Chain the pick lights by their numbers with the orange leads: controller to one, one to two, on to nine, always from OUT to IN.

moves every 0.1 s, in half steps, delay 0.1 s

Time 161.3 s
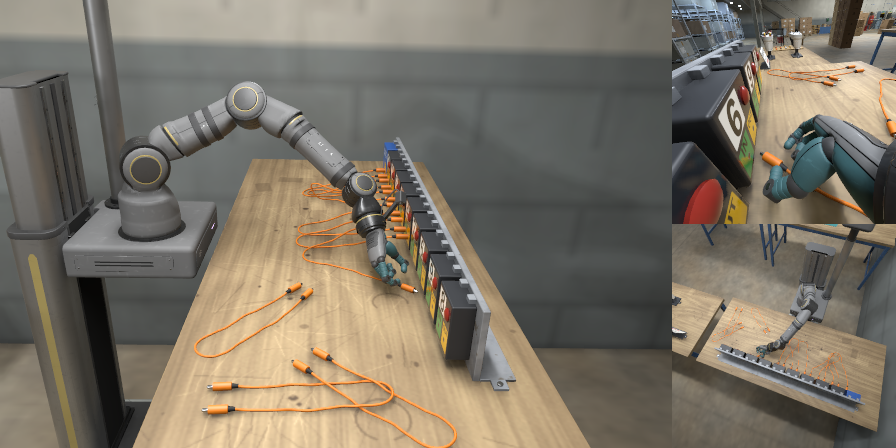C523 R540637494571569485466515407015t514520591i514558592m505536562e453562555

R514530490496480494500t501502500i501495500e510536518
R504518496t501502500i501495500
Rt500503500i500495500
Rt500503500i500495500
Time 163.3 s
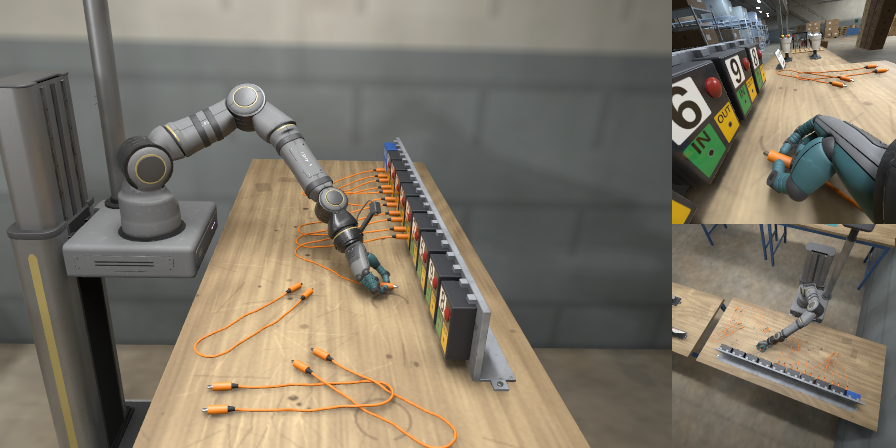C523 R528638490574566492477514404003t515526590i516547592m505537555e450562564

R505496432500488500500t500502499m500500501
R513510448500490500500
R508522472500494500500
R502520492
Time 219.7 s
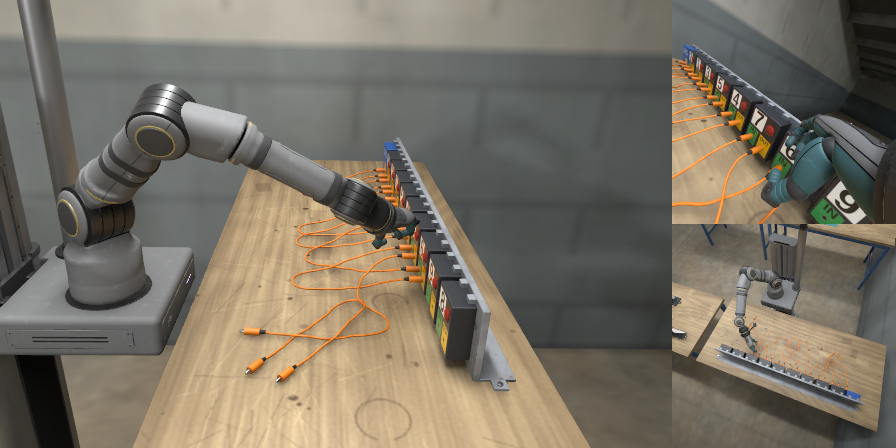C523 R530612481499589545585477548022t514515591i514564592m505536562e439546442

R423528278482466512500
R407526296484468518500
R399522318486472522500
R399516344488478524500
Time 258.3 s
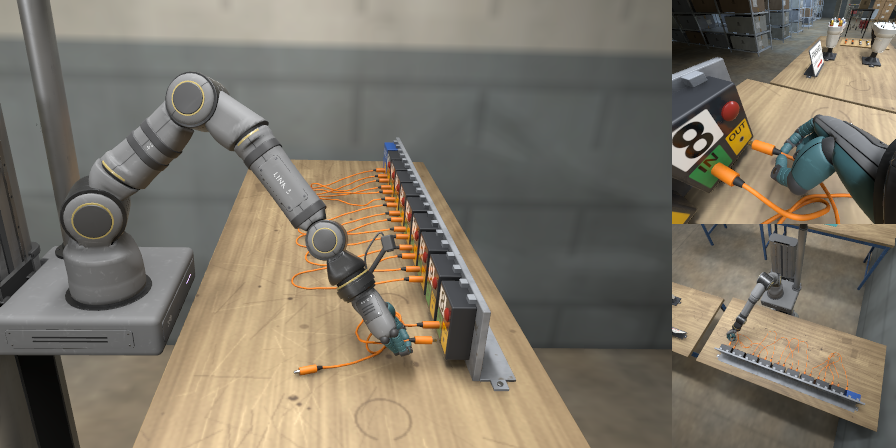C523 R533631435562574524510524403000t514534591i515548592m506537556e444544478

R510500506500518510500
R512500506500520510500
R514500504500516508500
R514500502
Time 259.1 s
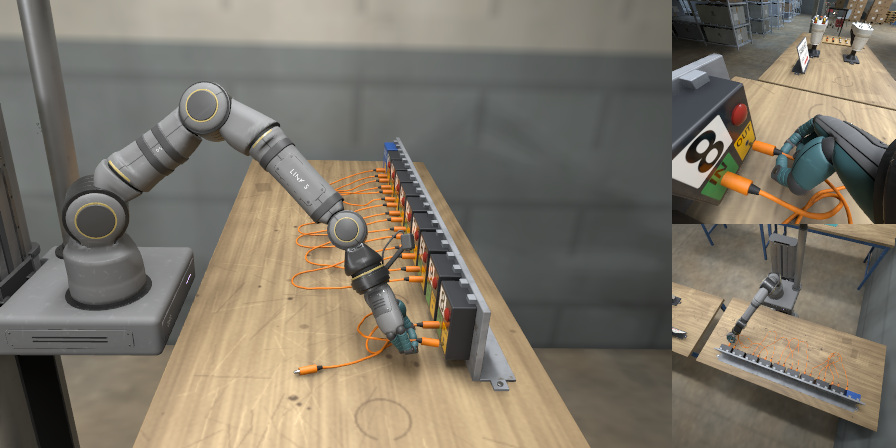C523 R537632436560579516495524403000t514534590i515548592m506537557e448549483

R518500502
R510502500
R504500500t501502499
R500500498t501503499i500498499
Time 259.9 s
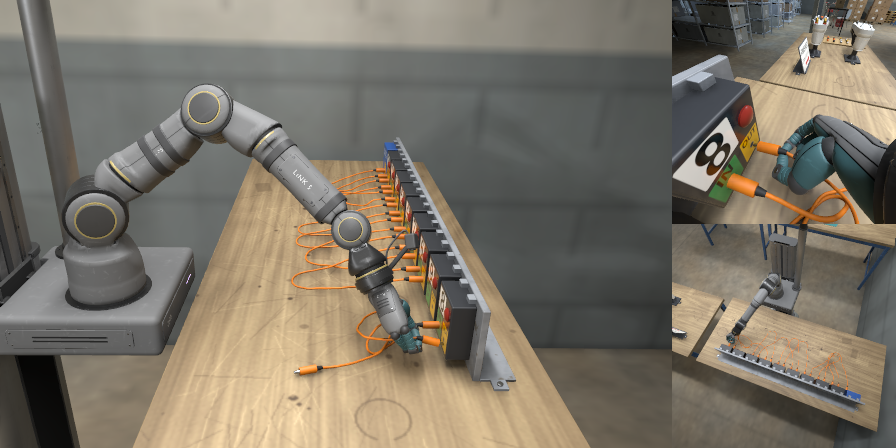C523 R538632436560579516495524403000t514535590i516546591m506537555e448550483

R482500498
R474500498t501502499
R476498498t501501500m500500501
R484498500
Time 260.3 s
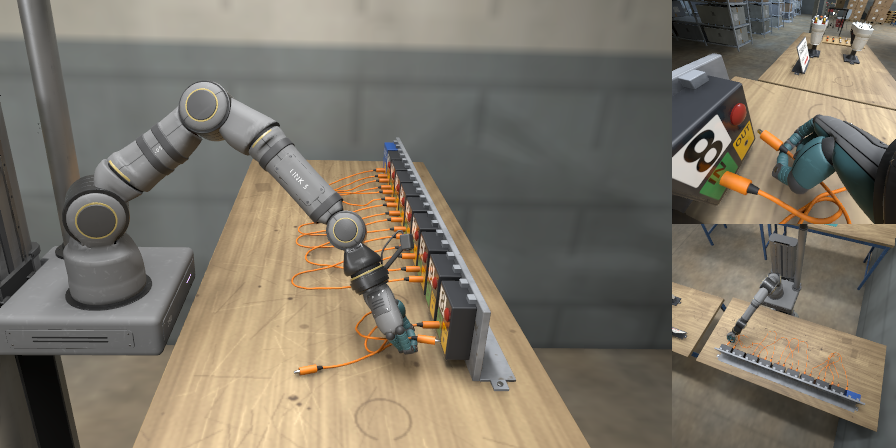C523 R535632436560579516495524403000t514536590i516546591m506537555e446548483

hold
Rm500500501
hold
hold
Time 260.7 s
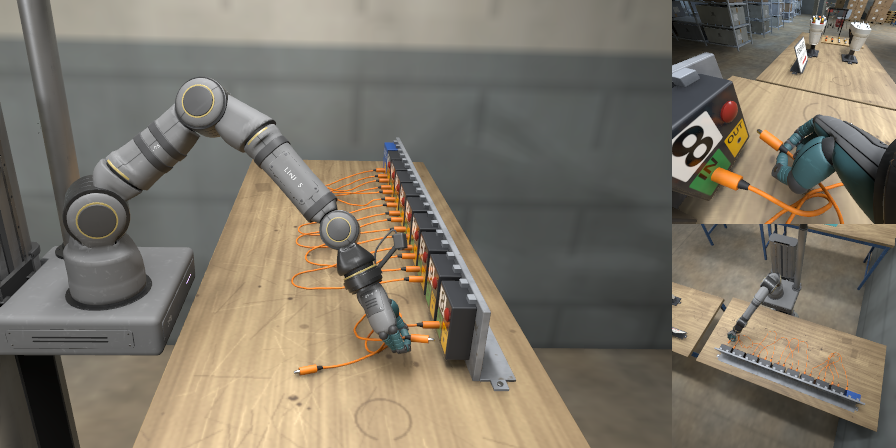C523 R533632436560579516495524403000t515536590i516546591m506537556e446547484

R502500500500494502500
R504502500500488504500
R506504500500478508500
R508504500500470510500
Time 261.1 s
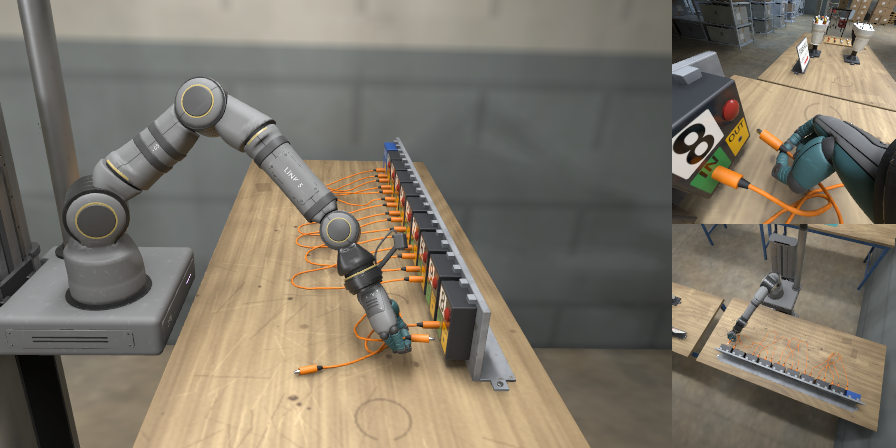C523 R534632436558579519499524403000t515536590i516546591m506537556e446547481

R510504500500466510500
R510504500500468510500
R508504500498474508500
R506502500498482506500
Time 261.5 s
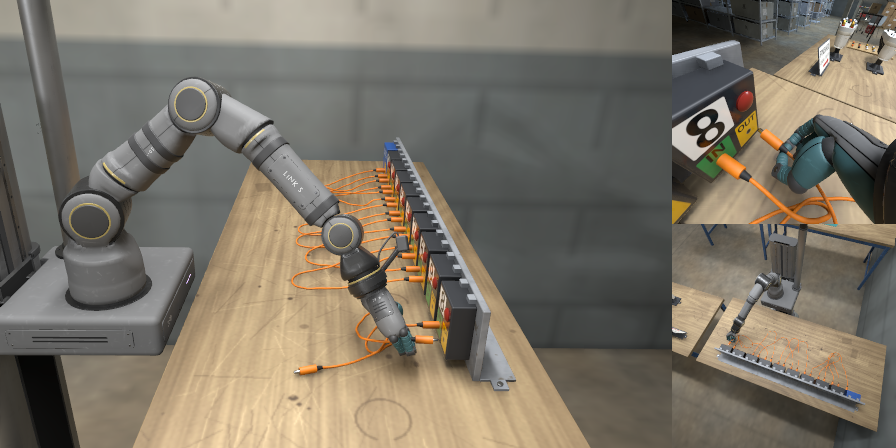C523 R535633436548583529516524404000t515536590i516546591m506537556e446545472

R504500500500490504500
hold
R500500498502498500500
hold
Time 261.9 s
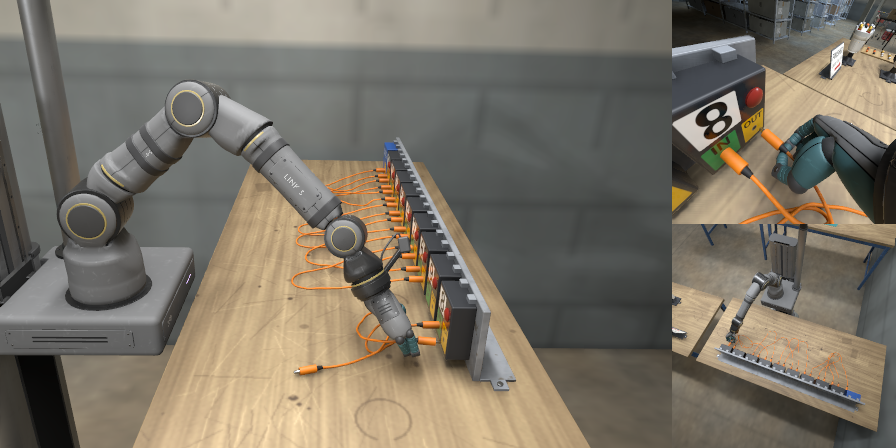C523 R536633437544584531521524405000t515536590i516546591m506537556e446545470

hold
hold
R482498500
R462500496498502500500
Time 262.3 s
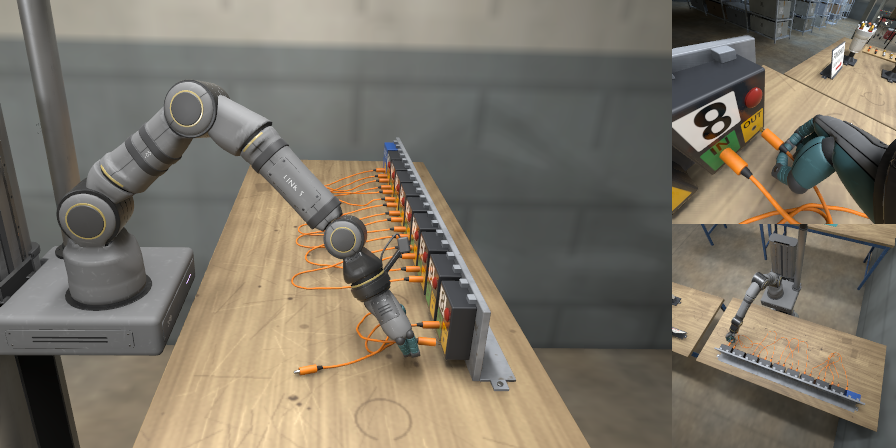C523 R535633437544584532522524406000t515536590i516546591m506537556e446545469

R450500478494506502500
R450504458490514502500
R464506436486520504500
R476508420484526506500m500500501
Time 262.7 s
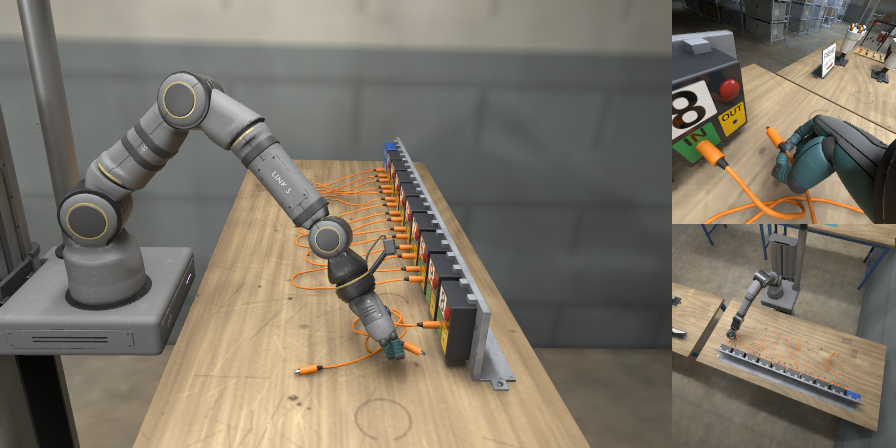C523 R527634432545585526517521404000t515536590i516546591m506537556e443543473

R486508412482528506500e530532518
R488510410480530506500t500501499e534538516
R490514416480528504500t500502499i500498499m500500499
R490518428482524504500
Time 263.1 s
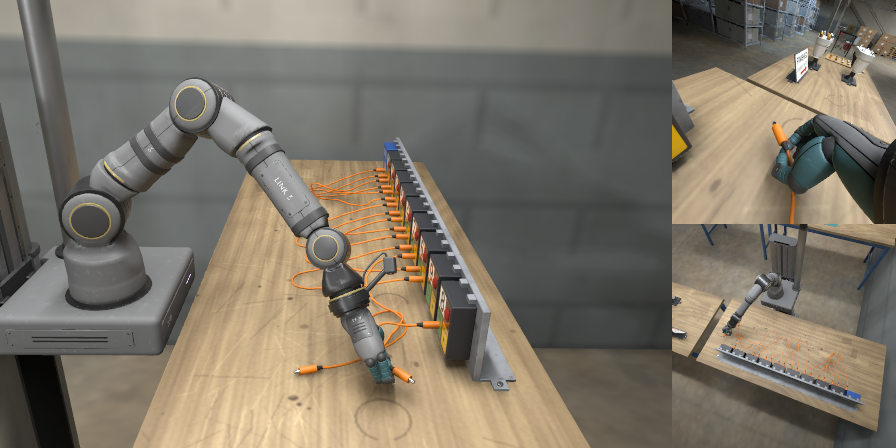C523 R524636416545589509500510401000t515536590i516546591m506537557e449549475

R494524452488518502500
R498526476494510502500m500500499
R500520492t501502499
hold
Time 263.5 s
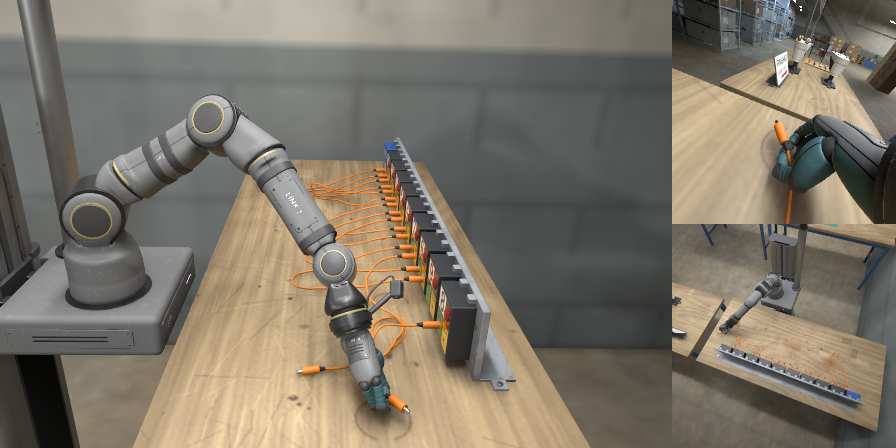C523 R523640408544590499490504401000t514536590i516546591m506537556e453555477

hold
R500500500m500500499
hold
hold
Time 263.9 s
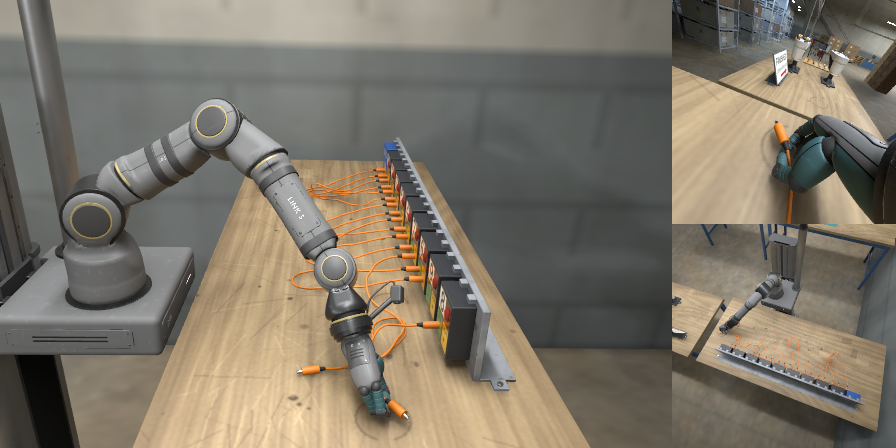C523 R523641408543590498489503401000t515536590i516546591m506537555e453555477

R500498500t500496500i500503500m500500502
R500494500t499487502i498511501m499500505
R500476502500504500500t499481502i498517501m499499506
R498458502498512498500t499483501i498515500m500500505
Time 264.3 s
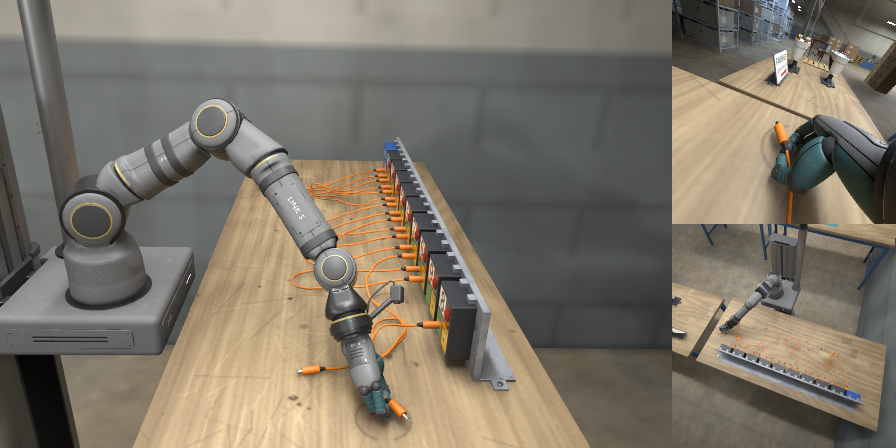C523 R523640408544590498489503401002t514529591i515552592m505537558e453554477

R494454510496538492500t499489500m500500503
R492462520492564486500t500494499
R492476528490582482500t500498499m500500501
R494486528490586482500
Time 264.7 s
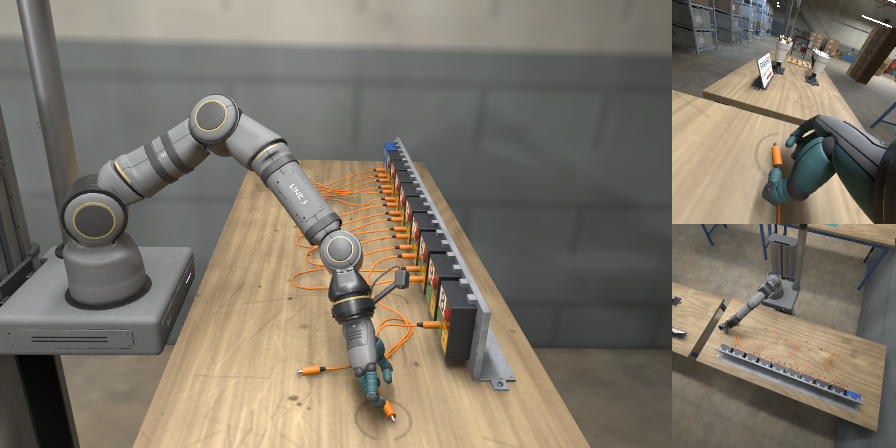C523 R522633409546587484464502407022t514515591i513564591m505536562e453558486

R494494522492574486500
R496498516494554490500
R498500508496530494500
hold
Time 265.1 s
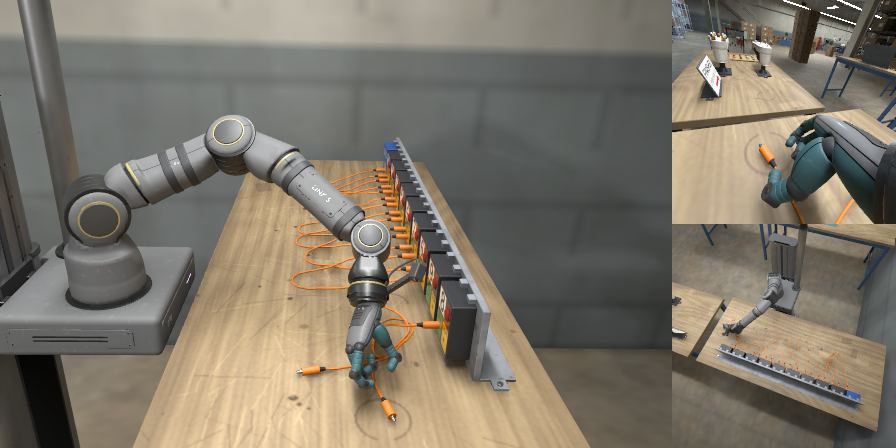C523 R521631413542582461429503429022t514515591i513564591m505536562e456567490

R500500500
hold
hold
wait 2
R500506494502506500500t500505500i500495500
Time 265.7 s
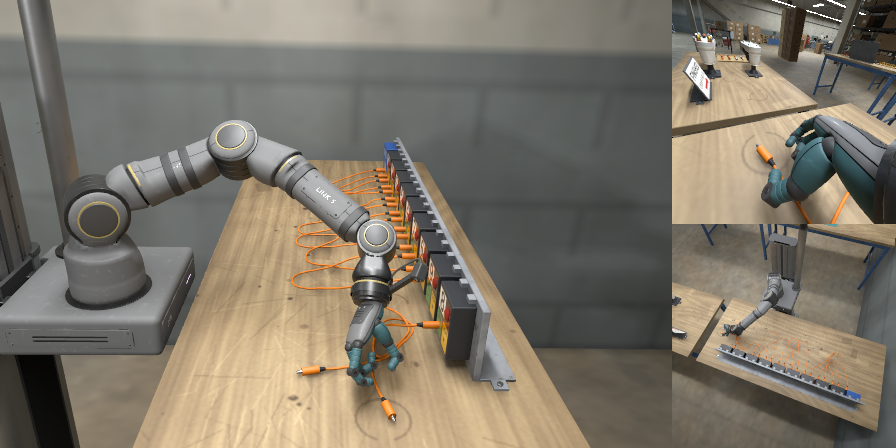C523 R521631413541582460427503431022t514515590i513564591m505536562e456567490

R502514490502512500500
R504524488502520500500
R504530486500522500500i501495500
R504534486500522500500t501502500i501495500
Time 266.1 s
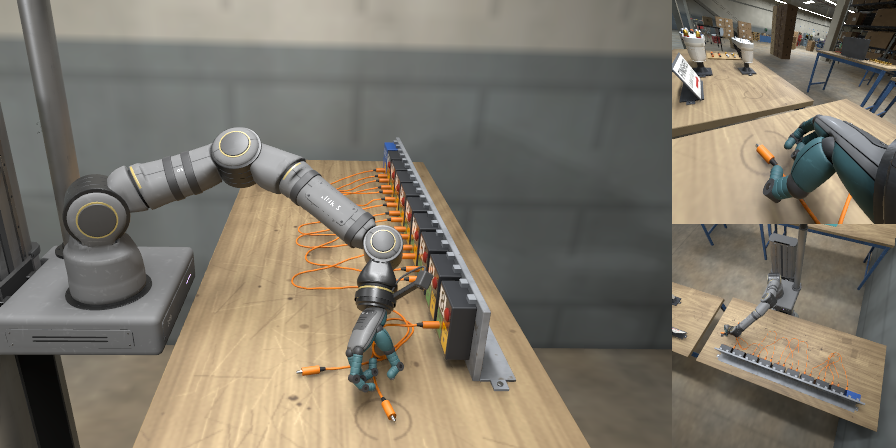C523 R522635411537582456421504439015t514520591i514559591m505536562e459572486

R504534488500518500500
R502528492t500503500i500495500
R502522496t500503500i500496500
R500514498t500503500i500495500
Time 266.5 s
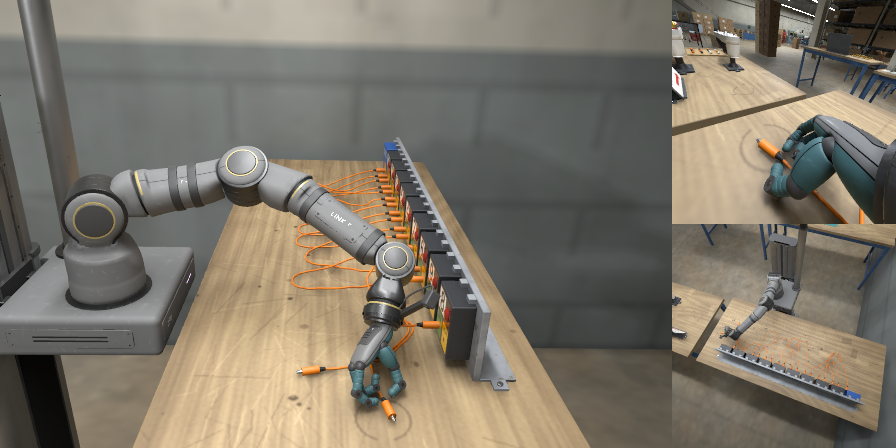C523 R522640409534582453416503446009t514523591i515553591m505536562e461578482

Rt500503500i500495500
Rt500503500
Rt500503500i500496501
Rt500503500i500496501
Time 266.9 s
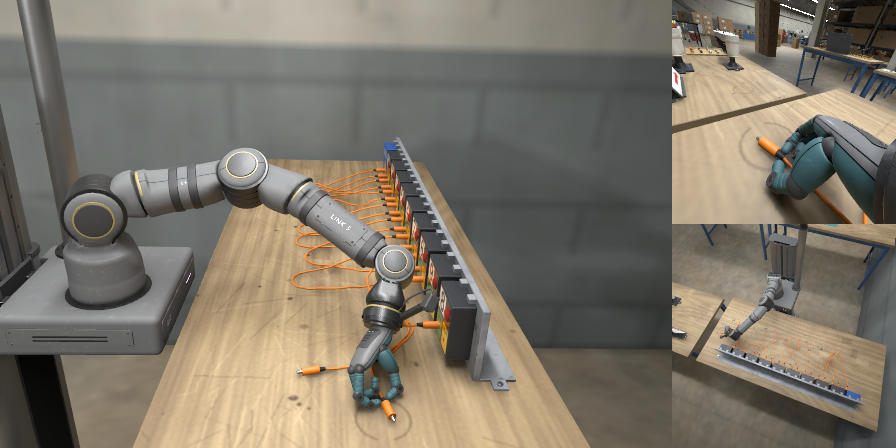C523 R522641409534582453416503446003t515526591i515548591m505536562e461578482

Rt500503500i500496501
Rt500504500i501496500
Rt500499500i500500501
Rt500502499i500497499m500500499
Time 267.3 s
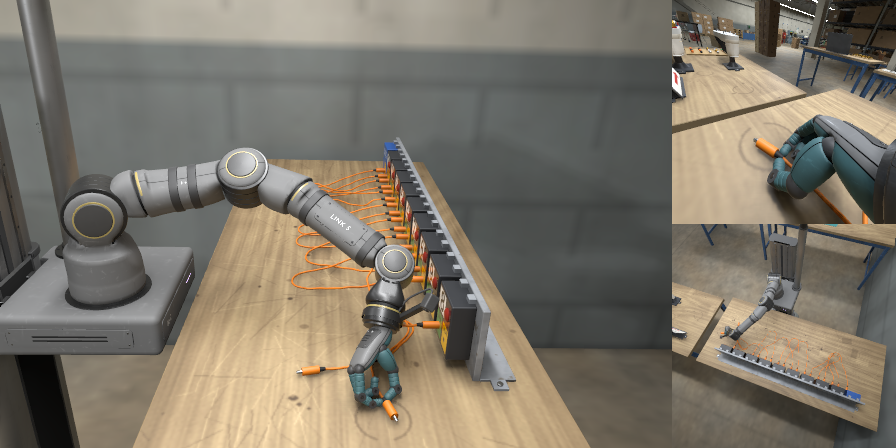C523 R522641409534582453416503446000t515529591i516545592m505536562e461578482

R502500500t500504498i500496498m500500497
R502488500
R502468500m500500497
R500444498t500503499m500500497
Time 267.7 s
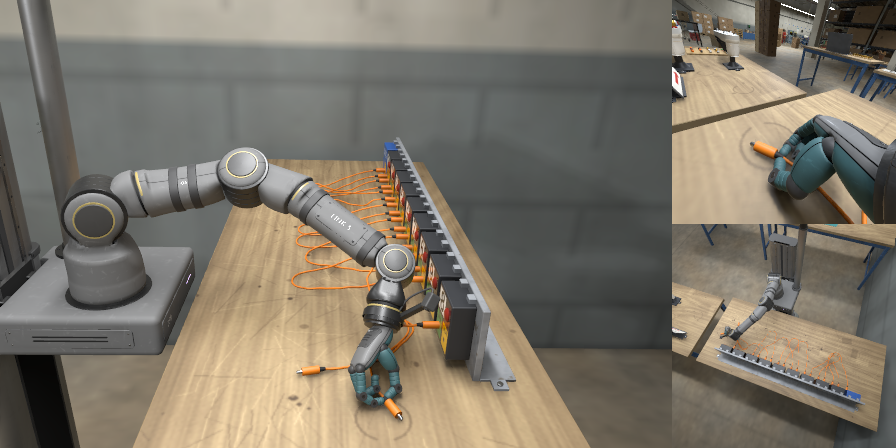C523 R522639409534582454416503446000t515529590i516544591m505537559e461577482

R498428498t500502499i500498499
R500434500
R500448500
R500470498
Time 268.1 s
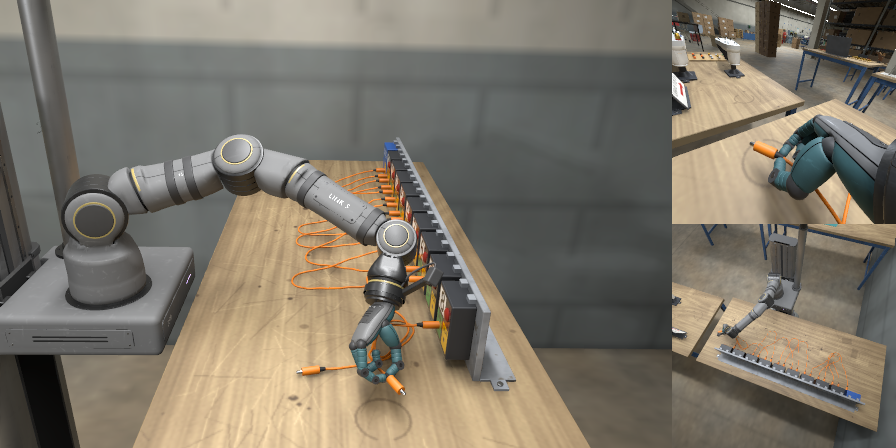C523 R522628409534582454416504445000t515529590i516544591m506537557e460571483

hold
hold
hold
R500500510504488498500
R500500522506472498500
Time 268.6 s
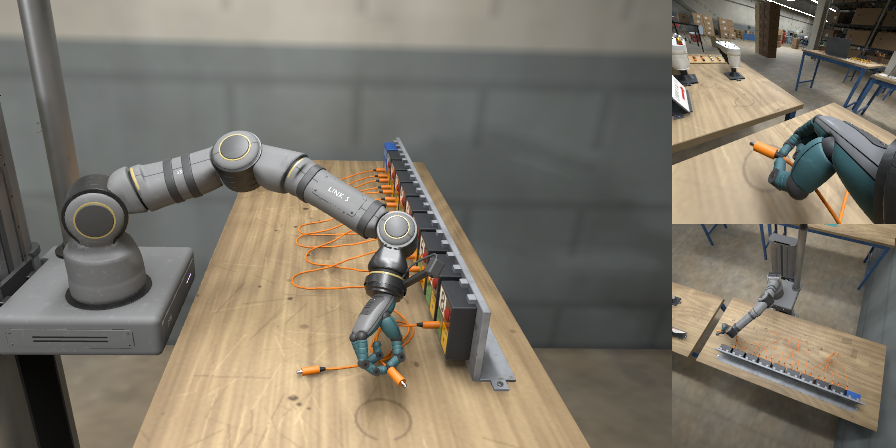C523 R522626409534582454416504445000t515529590i516544591m506537557e459570483

R502498538510448494500
R502498548512432494500
R502500554514422492500
R502502558516418492500
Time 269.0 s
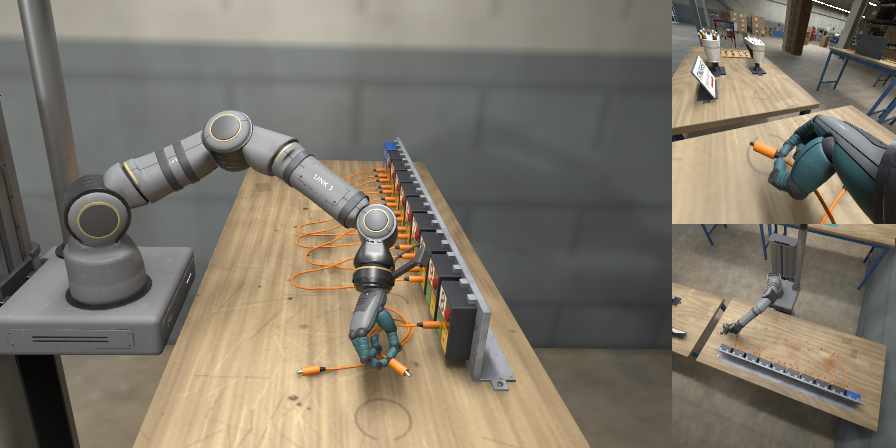C523 R523626416548583472438510422000t515529590i516544591m506537557e451557491

R506504560516416492500
R512506558516416492500
R526512554512428492500t500503499
R538516546510442494500i501497499
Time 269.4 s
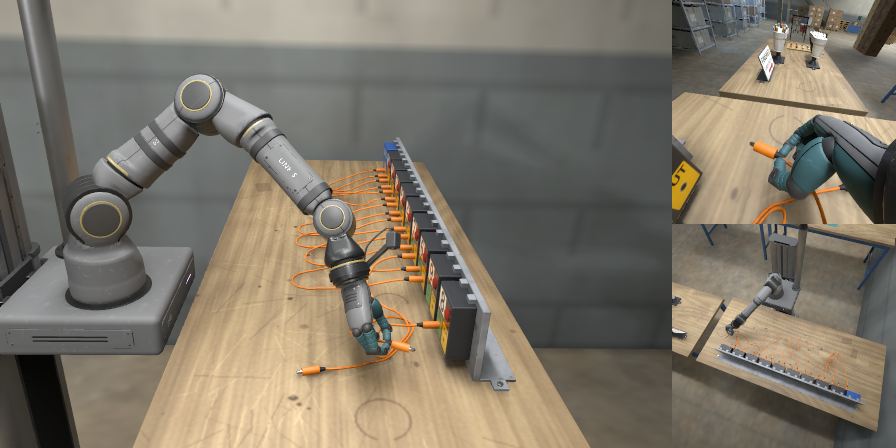C523 R525627428557582508485520403000t515529590i516544591m506537557e442543484

R546520534506462496500t501504499m500501499
R546520520504478498500m500501498
R530516510i500496498
Rt500503499
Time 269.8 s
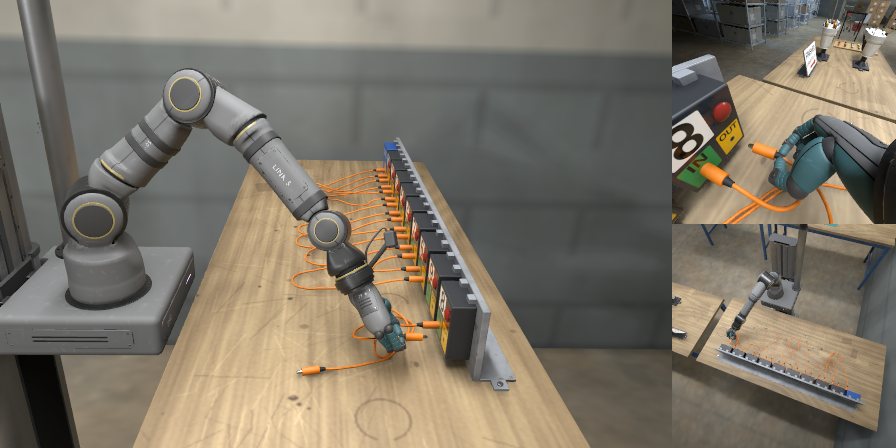C523 R532631435556580524507523403000t515529590i516544592m506537556e444544477

R504502500502500500500i500497499
R500500498m500499501
hold
hold
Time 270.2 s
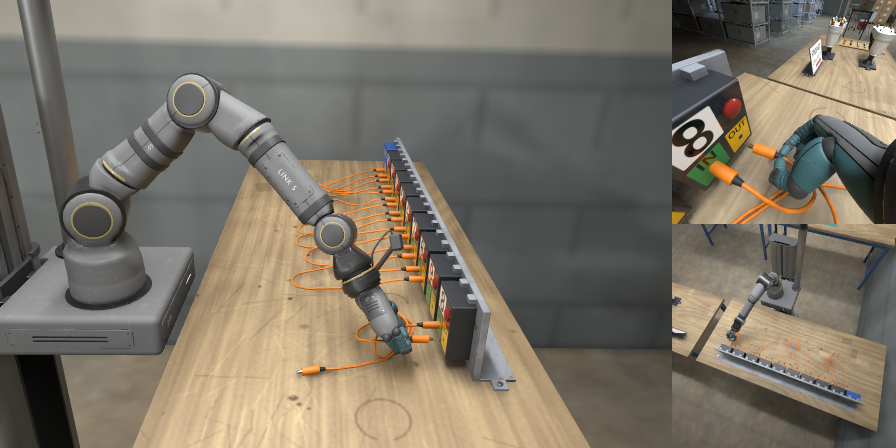C523 R533631435555580525508524403000t514529590i516544592m506537556e445544477

R506500500500506496500
R512500498500512494500
R516500500500514492500
R516500498500514492500
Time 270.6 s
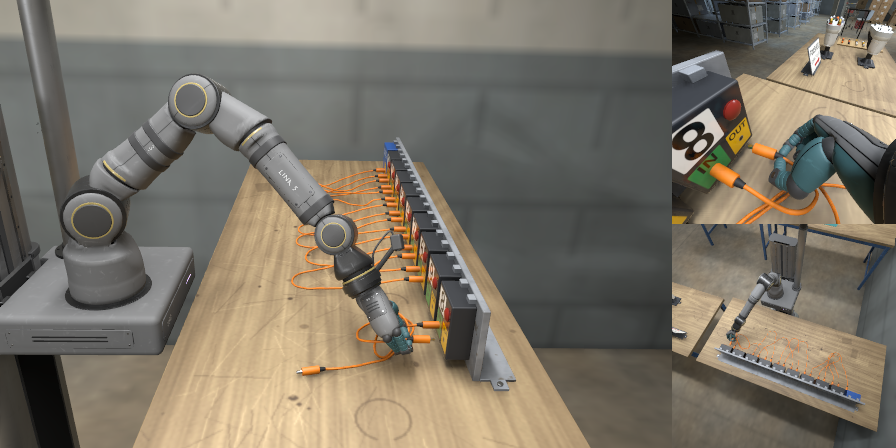C523 R534631435558578522504524403000t514529590i516544592m506536556e446546479

R516500498
R516500500
R516500500
R514500500500500498500
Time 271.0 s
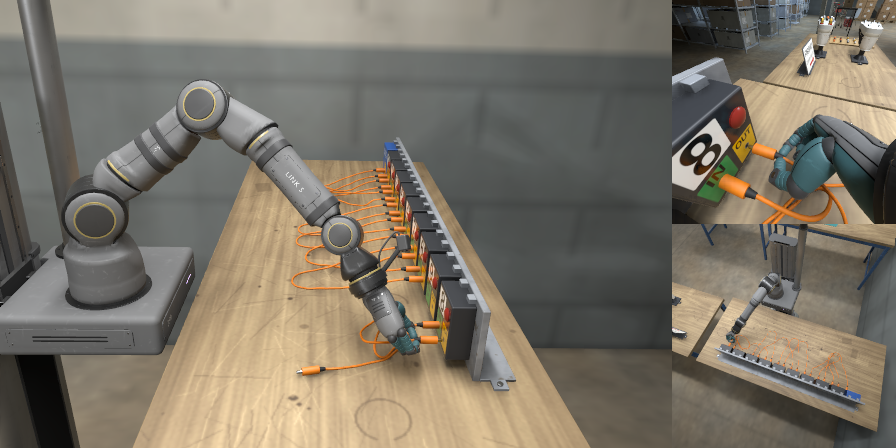C523 R537631435562576519500524403000t514529590i516544592m506536556e448548481

R516500502
R518500504
R522500504
R524500506
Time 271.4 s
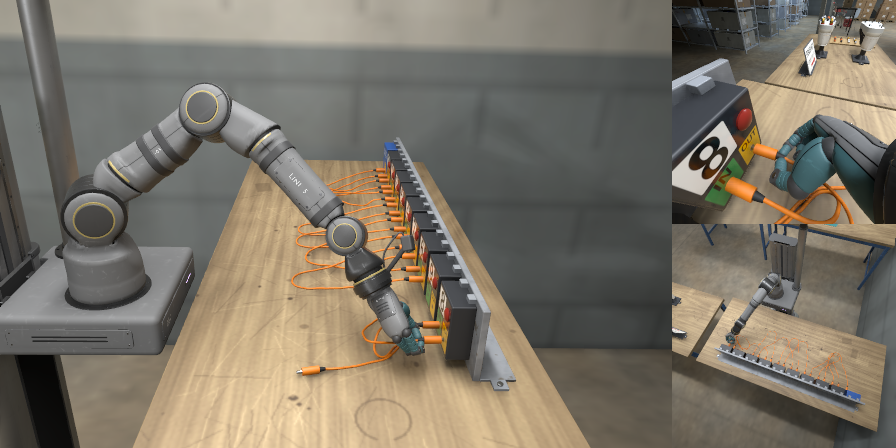C523 R539632435562576519500524403000t513530590i516545593m506537556e449550481

Rt502503500i501496498
Ri501496498
Rt502504499m500501499
R508498502
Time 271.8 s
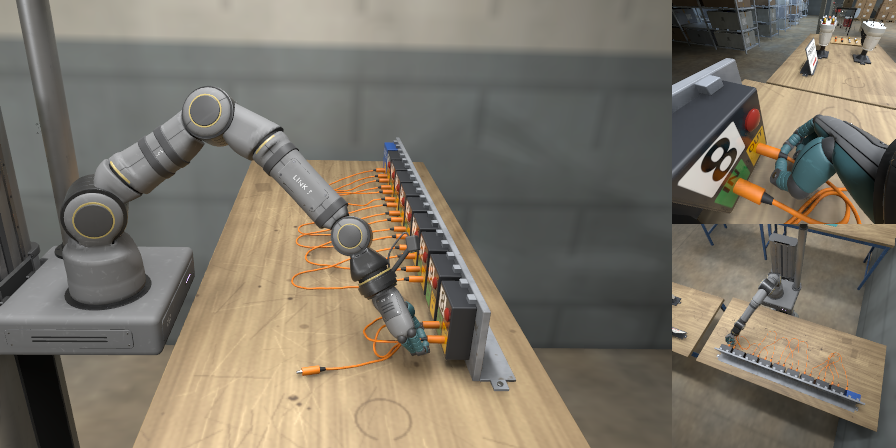C523 R541632435562576519500524403000t513530590i516544592m506537555e449551481

R502498500
R494496496
R494496496
hold
R496498498
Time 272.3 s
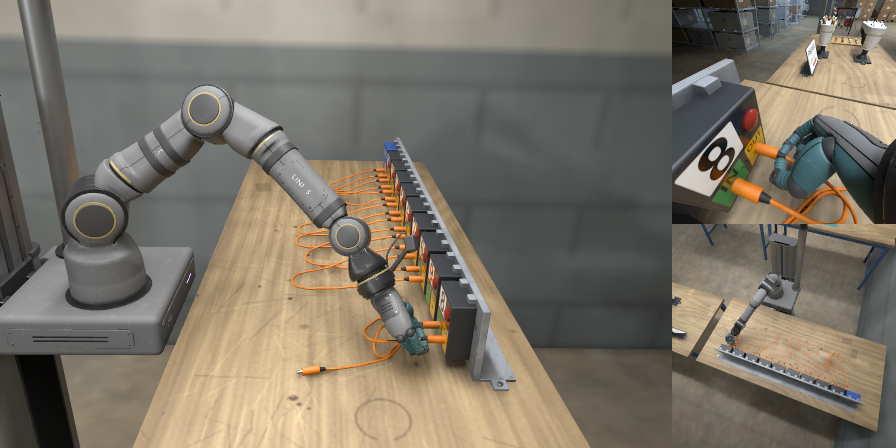C523 R540632435562576519500524403000t514530591i516544592m506537555e449550481

hold
hold
R498498498
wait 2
Rt500502498i500498498
